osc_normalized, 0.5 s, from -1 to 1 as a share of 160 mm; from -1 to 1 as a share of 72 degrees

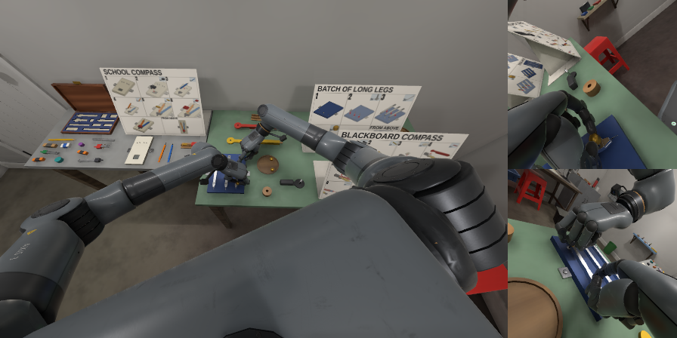R 515 -180 20, -2 15 -99, -12 98 15, 0, tips 35 77 94, 30 110 120, 6 40 65, -13 37 60. L 411 -86 24, 0 1 -100, 42 91 1, 2, tips 16 -32 107, 25 -57 109, 6 -45 64, -14 -42 57. Base. Head -24 61. Camera 109 -26 696, 44 -19 -88, -40 -92 0

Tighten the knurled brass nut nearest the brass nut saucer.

[0.000, 0.000, 0.000, 0.000, 0.000, 0.000, 0.99, 0.000, 0.000, 0.000, 0.000, 0.000, 0.000, 0.000, 0.000, 0.000, 0.000, 0.000, 0.000, 0.004, 0.018, 0.000, -0.002, -0.004, 0.529, 1.00, 0.000, 0.000, 0.000, 0.000, 0.000, 0.000, 0.000, 0.000, 0.000, 0.000, 0.000, 0.000, 0.000, 0.000, 0.000, 0.000, 0.000]
